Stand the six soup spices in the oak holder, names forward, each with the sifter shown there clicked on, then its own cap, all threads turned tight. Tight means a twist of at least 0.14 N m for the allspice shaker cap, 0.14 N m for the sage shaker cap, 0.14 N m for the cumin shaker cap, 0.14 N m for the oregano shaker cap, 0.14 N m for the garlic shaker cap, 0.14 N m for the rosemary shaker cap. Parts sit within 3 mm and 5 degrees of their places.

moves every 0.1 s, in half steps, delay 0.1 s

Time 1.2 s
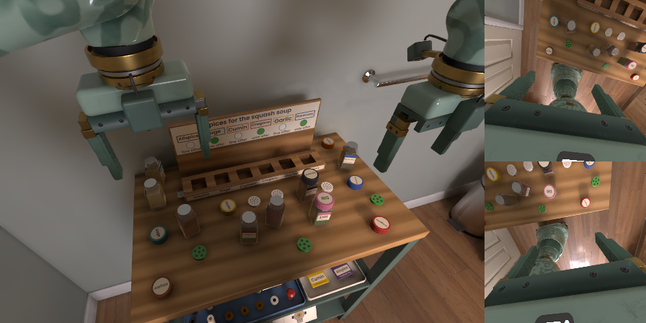C544 R569570324501600499595499532110e636525299 L472559314500600500594500533110e429517257

hold
B501499500
B504496499
R500500500 L500500500 B509491498
L501500502 B514487497
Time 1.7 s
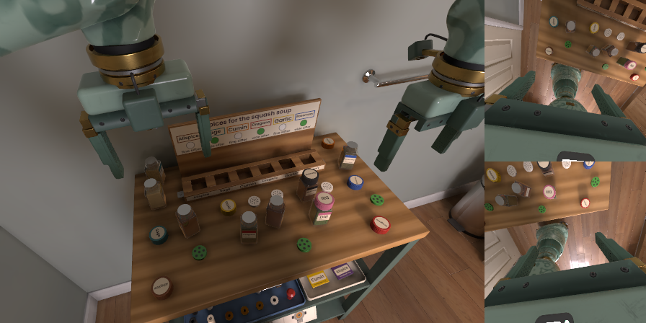C544 R569569325501600500595499532110e636525299 L472559315500600500594500533110e430517258

B517483496
B520480495
B523477495
B525475495
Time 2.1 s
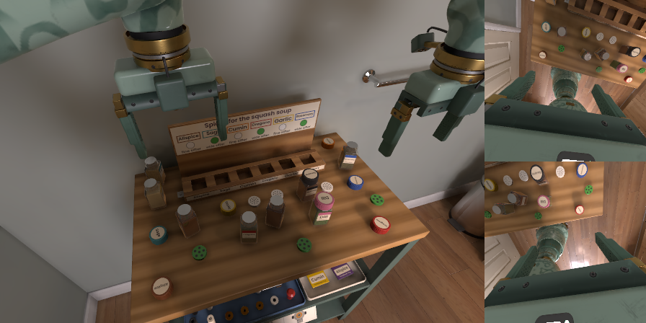C544 R576570335501600499595499531110e641525307 L478559326500600500595500532110e434517268

B526474494
B526474494
B526475494
B525476495
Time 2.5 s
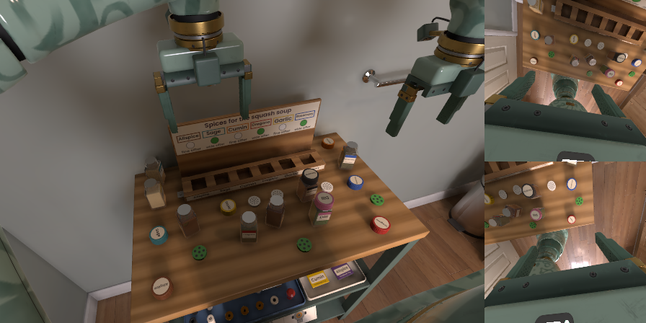C544 R585570348501600499596499529110e649525318 L487559340500600500595500530110e442517283

B523478495
B519480496
B516484496
B512488497
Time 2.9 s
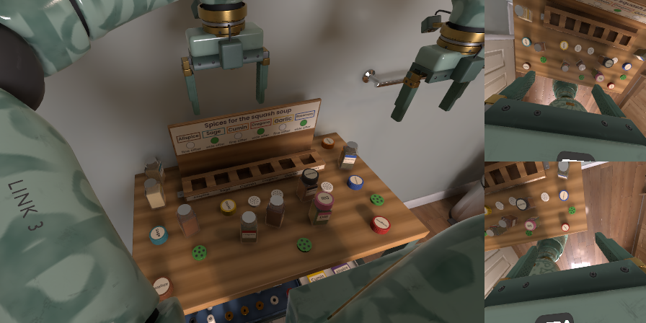C544 R592570359501600499596500528110e657525329 L494559353500600500596500529110e449517296

L499498496 B508493498
hold
hold
hold
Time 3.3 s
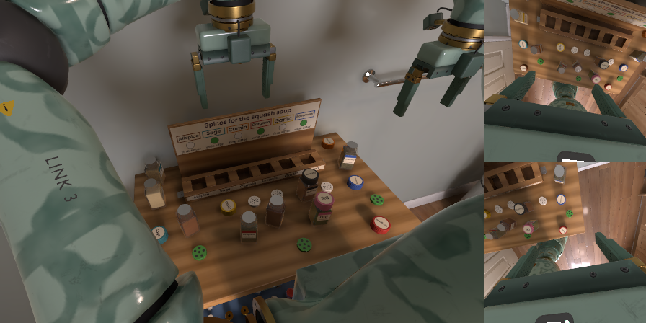C544 R594570362501600499596500528110e660525333 L496559356500600500596500528110e451517302

hold
hold
hold
R500510500e502526511 L500512500e503500497
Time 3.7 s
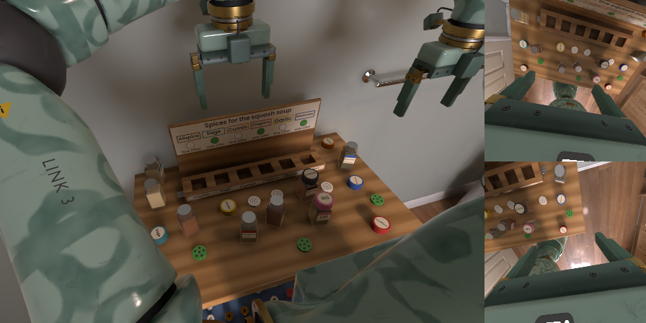C544 R594570362501600499596499528110e659525333 L496559356500600500596500528110e451517301

R500528500e501556521 L500528500e503508495
R500542502e502574525 L500542502e500522498
R500542502e501572523 L500542502e495532503
R500532498e502558519 L498530498e493530505
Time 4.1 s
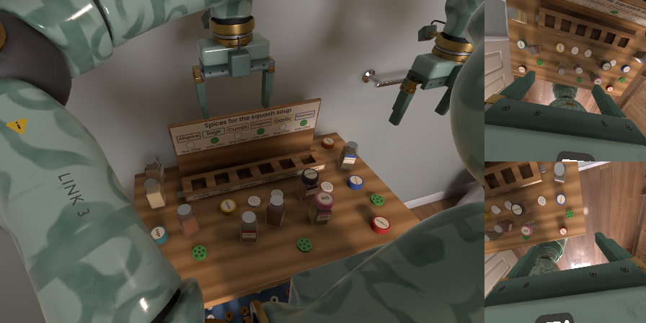C544 R594576362501600499596500528110e660534336 L496565356500600500596500528110e452519301

R501514494e501536513 L499512494e496518501
Re501514504
hold
hold
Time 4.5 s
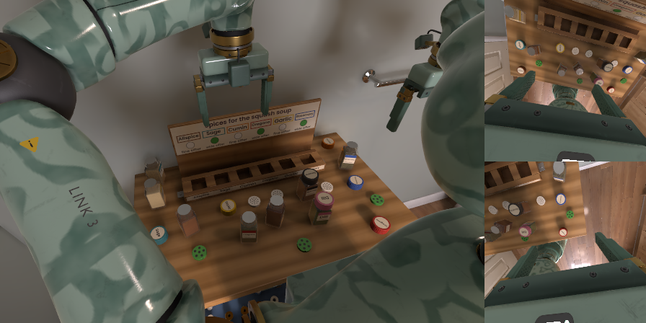C544 R594579362501600500596500528110e660543339 L496568356500600500596500528110e451523301

hold
hold
R500508500e499512506 L500508500e499508504
R500522500e498530510 L500524500e496524507
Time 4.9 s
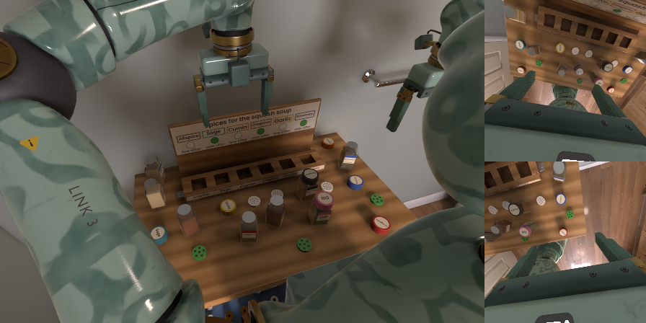C544 R594579362501600499596500528110e660542339 L496568356500600500596500528110e451523301

R500540502498500500500e499548514 L500542502498500500500e491544512
R499552504e500558516 L499552504e486556517
R500550502e501554515 L500550502e484556517
R500544498e501550513 L500544498e484556517
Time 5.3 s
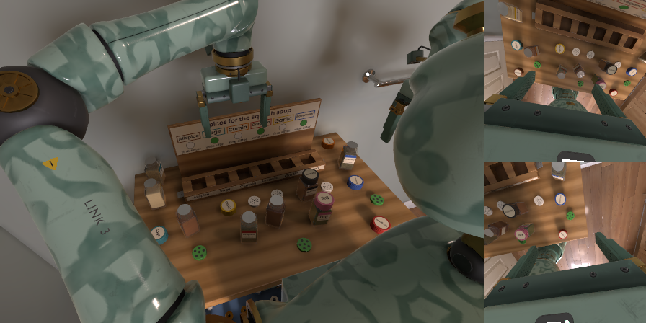C544 R594588362501600498596500528110e660551341 L496578357500600499596500528110e449531304

R501540496e502546511 L499540496e484558517
R500538498e501548513 L498538500e487546511
R498534498e499544512 L498536502e493528503
R501526496e500540510 L499530504e498524502
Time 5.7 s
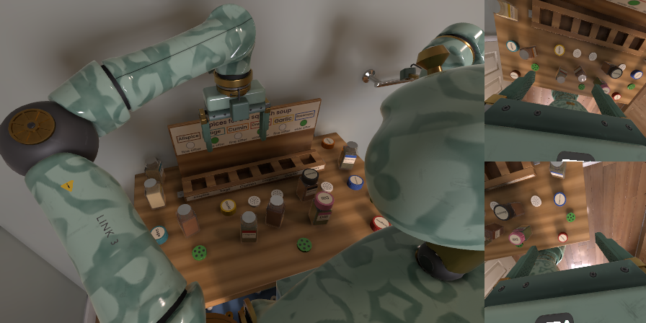C544 R594597362501600499596500528110e661562344 L496586357500600499596500528110e446542307

R501512494502500500500e500528508 L500518502e501520504
hold
R500496498
hold
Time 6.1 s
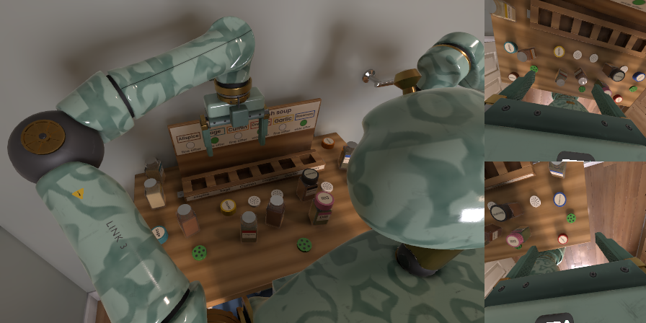C544 R594599362501600500596499528110e661568345 L496589357500600499596500528110e445546307

hold
hold
E508510
L500500498 E521527
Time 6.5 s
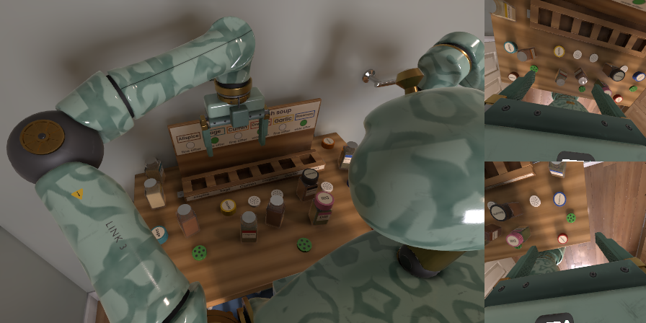C544 R594599362501600499596499528110e661567345 L496590357500600499596500528110e445545307

E530539
E526534
hold
hold
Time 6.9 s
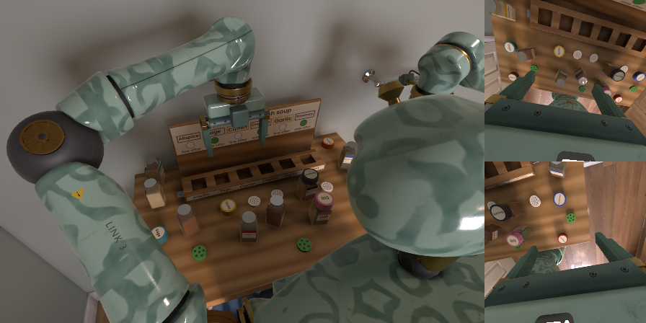C544 R594599362501600499596499528110e661567345 L496590357500600499596500528110e445546307

hold
hold
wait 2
R498500512500514500460 L501520498500504500460
R496500524500528500460 L502546494500508500460
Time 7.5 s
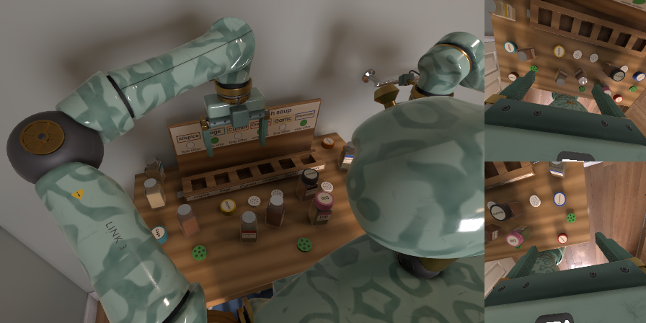C544 R594599362501600499596499528110e661567345 L496590357500600499596500528110e445546307

R492500533500538500460 L503576484500514500469
R494500534500538500478 L508588471501518498500
R494500534500538500500 L517574440501520498500
R494500534500538500500 L525552418502520501500
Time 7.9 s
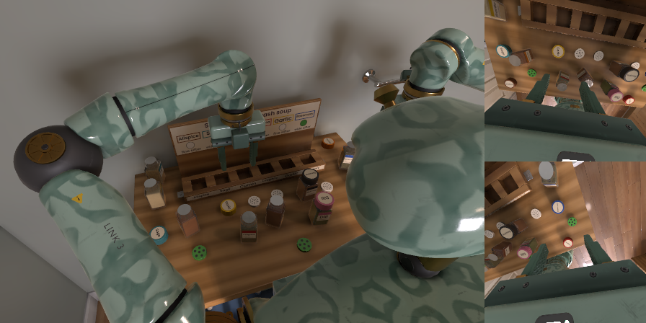C544 R593599368501600499600499504068e658567347 L497604354500600499598500519058e441553309

R494498534503540499500 L526550414502520501500
R494498534503540499500 L522562427500520500500
R494500536500538500500 L513562458498514499500
R494502534500538500500 L506550483498508499500e491538514
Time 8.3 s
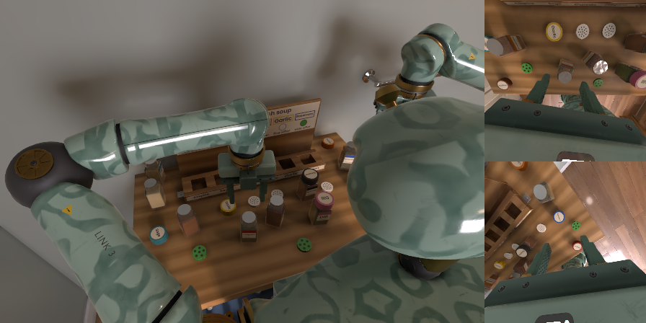C544 R592599375501600499597499476058e655567350 L502616338500600501600500505058e436558308

R494500534502538501500 L501528496
R494500534502538501500 L499510497500502500500
R494500534502538501500
R495504532500538500500
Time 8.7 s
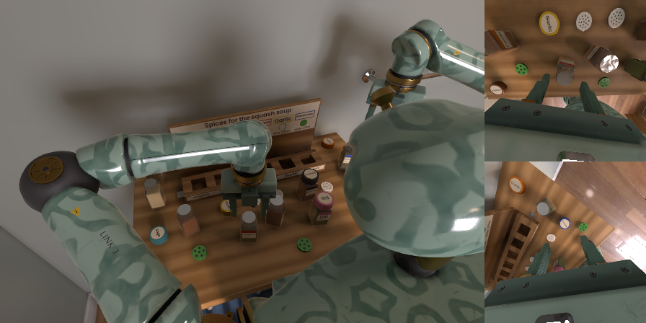C544 R590600383501600499587499450058e652568353 L502623336500600500600500501058e435563310

R495506532500538500500
R494510534501538498500
R495512532503538499500
R496516530502538501500
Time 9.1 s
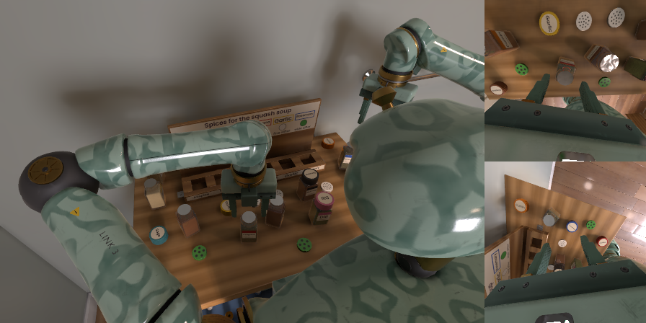C544 R589601390501600499570498428058e648568356 L502623336500600500600500501058e435563310

R495518526502538501500
R496524524500538500500
R496526522500538500500
R498528518500538500500
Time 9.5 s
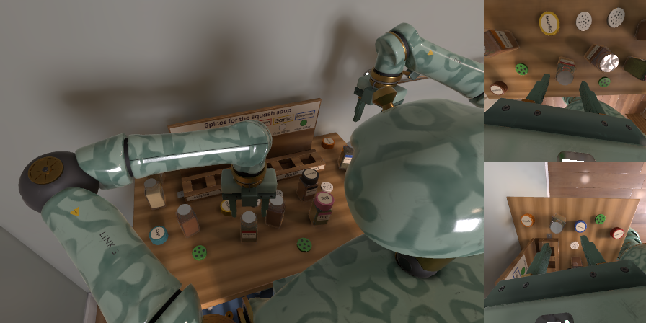C544 R588605396501600499547499412058e646571358 L502623336500600500600500501058e435563310

R497530516502538501500
R498532512502538501500
R499534508500538500500
R500534506501538498500
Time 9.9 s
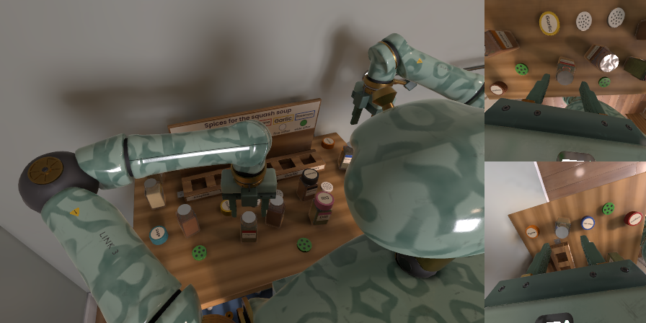C544 R587612399501600499521499402058e645576360 L502623336500600500600500501058e435563310

R499534504501538498500
R499534502502538501500
R500532500502530501500
R502530501500520500500
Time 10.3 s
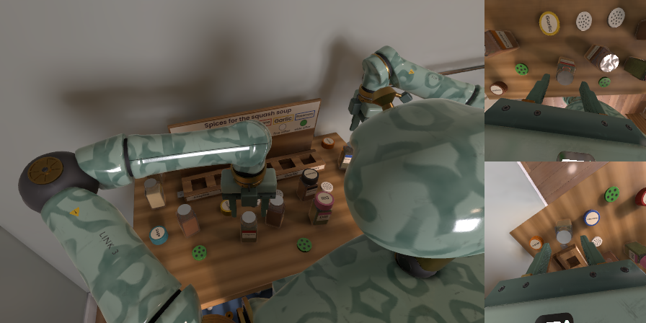C544 R587619401501600499493499400058e645581361 L502623336500600500600500501058e435563310

R501518498
hold
hold
hold
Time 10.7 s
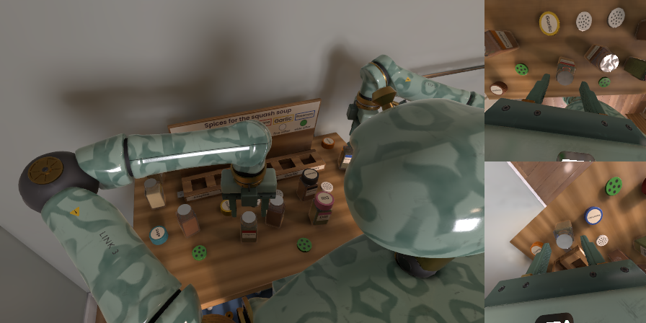C544 R587623401501600499484499401058e645583361 L502623336500600500600500501058e435563310

hold
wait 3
L500518500
L500540500
L501556498
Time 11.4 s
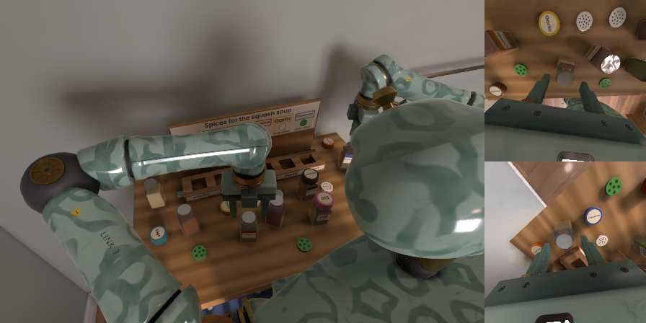C544 R587623401501600499484499401058e645583361 L502625336500600500600500501058e435564310

L501560498
L501548498
L501528498
L501512498
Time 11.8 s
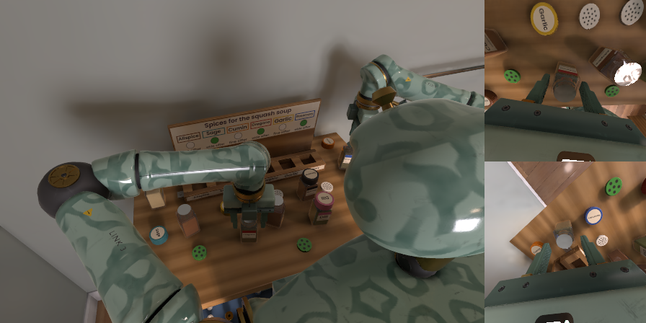C544 R587623401501600499484499401058e645583361 L502636336500600500600500501058e435571313

R501498498
hold
L500498500500500500480
hold
